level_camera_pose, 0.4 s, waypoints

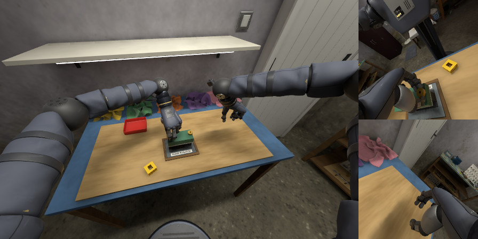R 248 409 441, 0 100 0, 93 0 36, 36, tips 15 22 124, 24 72 125, 6 72 125, -10 40 66, -21 39 60. L -47 437 357, -1 100 0, -46 0 89, 17, tips 15 -30 124, 24 -63 125, 6 -62 125, -10 -40 65, -21 -39 58. Base. Head -2 43. Camera 557, 0 69 73, 100 0 0
R562602360500600500593500536036t500500500i500500500m500500500r500500500l500500500 L488609339499600500454500589017t500500500i500500500m500500500r500500500l500500500 B500500500 E500500

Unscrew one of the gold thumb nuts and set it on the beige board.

Rm500499500r500500501l499500501 L488609339500600500402500519002t503479493i498511496m500509496r500500496l500500496 B500500501
